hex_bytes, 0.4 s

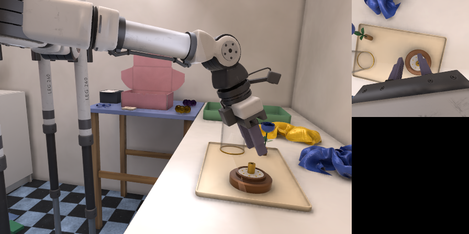R 187 176 526, 44 89 8, 19 -1 -98, 37. Camera 263, 1 21 98, 100 -3 0

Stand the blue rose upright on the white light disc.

AE450675C84558271D7A3
